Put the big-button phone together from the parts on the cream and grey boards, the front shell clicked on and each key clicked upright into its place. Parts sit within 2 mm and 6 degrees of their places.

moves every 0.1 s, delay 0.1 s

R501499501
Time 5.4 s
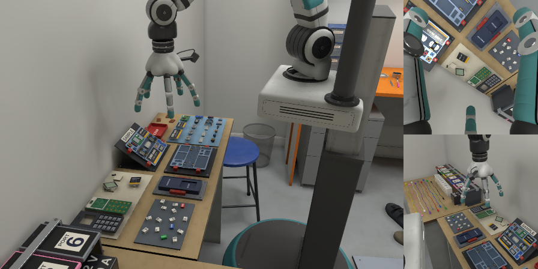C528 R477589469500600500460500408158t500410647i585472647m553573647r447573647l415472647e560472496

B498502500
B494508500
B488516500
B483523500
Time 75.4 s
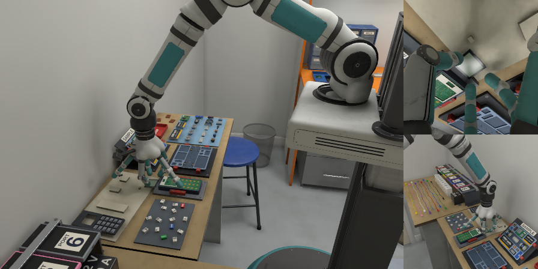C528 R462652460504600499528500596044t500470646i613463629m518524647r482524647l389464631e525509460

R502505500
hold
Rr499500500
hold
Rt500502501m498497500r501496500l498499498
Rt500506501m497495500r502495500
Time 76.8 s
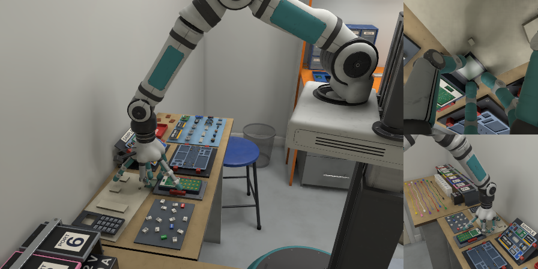C528 R462653460504600499528500596033t500476647i608465633m514520647r485521647l393465634e524511460

R501498500i494502505l505502504
R501497501i494502505l505502504
R501496501
R502495501i499501501
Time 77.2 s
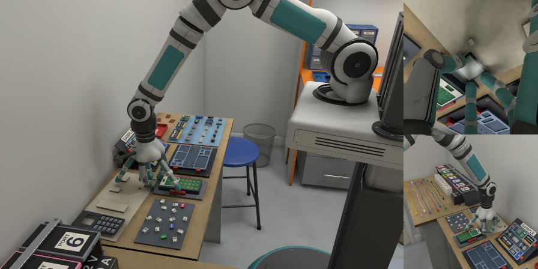C528 R462653460504600499528500596033t500476647i601467639m513520647r485521647l398467638e524511460

R502492500i502500499l502500501
R501489500
R501487500
R501488501i501499499l502501501
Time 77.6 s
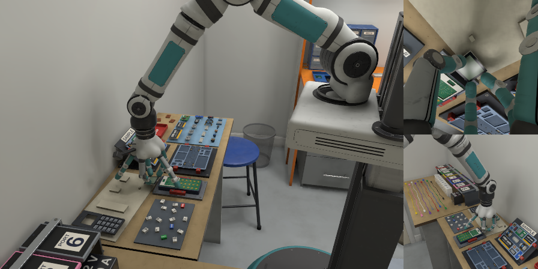C528 R462649460504600499528500596033t500476647i603467638m513520647r485521647l400467639e526508460

R501492501
R501496500
R501498500
hold
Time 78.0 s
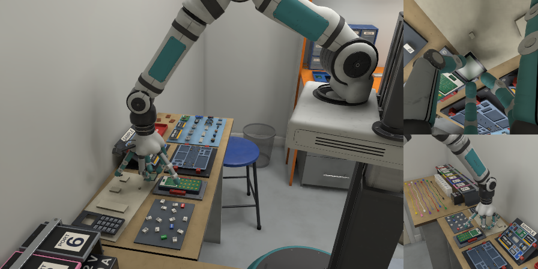C528 R462647460504600499528500596033t500476647i602466638m513520647r485521647l402468640e526507460

hold
R518497498501500501500
R535496495501499503500
R541498494500498504500
R537500495500499503500
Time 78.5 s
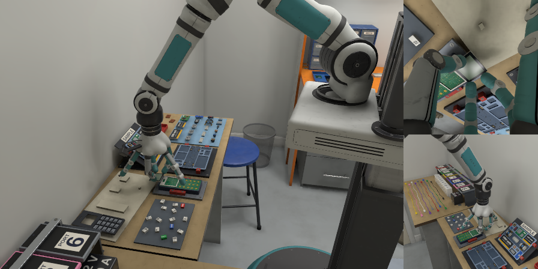C528 R471646458501600500527500596033t500476647i602466638m513520647r485521647l402468640e532500459

R523501497
R509500499
hold
hold
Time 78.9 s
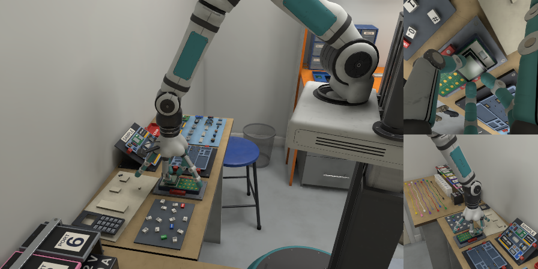C528 R479647457500600500526500597033t500476647i602466638m513520647r485521647l402468640e534497458

R502502500497500499500
R502505500495499498500
R501505501496499498500
hold
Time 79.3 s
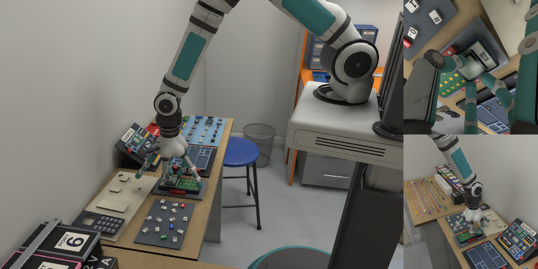C528 R479648457501600496526503597033t500476647i602466638m513520647r485521647l402468640e533499459

R500500502
R499500503
R500500502502500502500
R502500500503500503500i502500498m499497499r503496498l501500500
